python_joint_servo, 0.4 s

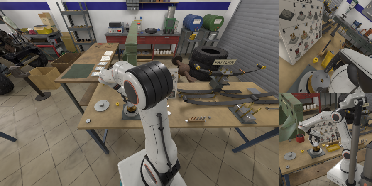R joints -11 14 107 -61 98 104, 521 -37 133, 2 0 -100, -37 -93 -1, 34, tips 22 29 177, 21 105 178, 9 64 89, -14 60 79, -31 59 73. Torso joints 508. Base. Camera 16 121 720, 66 -31 -69, -42 -91 0
arm.servo_j([-0.189, 0.239, 1.872, -1.057, 1.702, 1.816])
arm.gripper.move(0.034)
arm.move_thumb(0.022, 0.029, 0.177)
arm.move_index(0.021, 0.105, 0.178)
arm.move_middle(0.009, 0.064, 0.089)
arm.move_ring(-0.014, 0.060, 0.079)
arm.move_little(-0.031, 0.059, 0.073)
torso.move(0.508)
base.move(0.000, 0.000, 0.000)

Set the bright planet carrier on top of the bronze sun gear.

arm.servo_j([-0.187, 0.259, 1.887, -1.046, 1.693, 1.847])
arm.gripper.move(0.019)
arm.move_thumb(0.023, 0.059, 0.169)
arm.move_index(0.024, 0.077, 0.171)
arm.move_ring(-0.015, 0.061, 0.079)
arm.move_little(-0.030, 0.059, 0.073)
